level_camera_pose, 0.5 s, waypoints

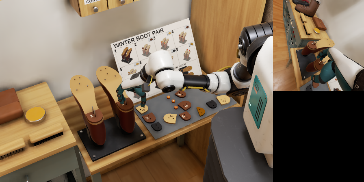R -55 910 924, 0 100 0, -94 -1 34, 63, tips 15 8 124, 24 86 126, 6 86 126, -10 40 66, -21 39 59. Base. Camera 1912, -3 68 73, 100 4 0
R486728481500600500406499534063t500500500i500500500m500500500r500500500l500500500 B500500500

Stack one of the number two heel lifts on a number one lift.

R513751499500600500455500589063
